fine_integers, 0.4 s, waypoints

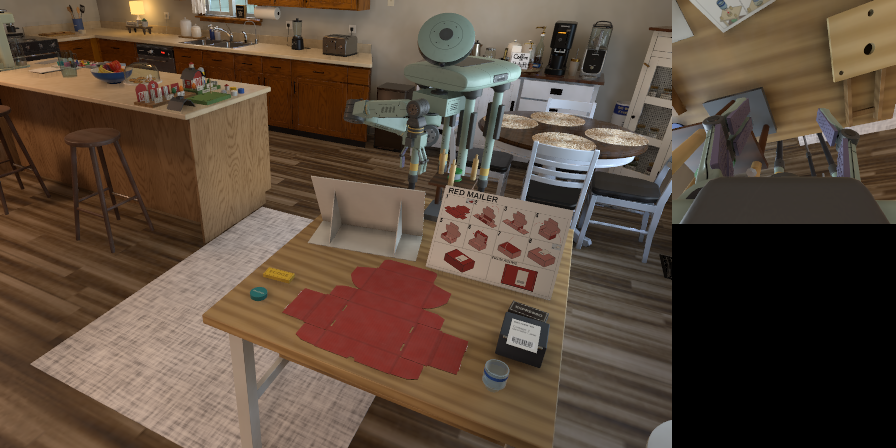R 525 181 225, 0 0 -100, 14 -99 0, 84. Base. Camera 1957 1320 927, -59 -66 -48, -75 66 2
52514,18088,22543,-31313,-2142,41,8387,0,0,0

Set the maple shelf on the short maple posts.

58668,7936,14024,-30875,-5633,-92,8386,-3,-7,-2
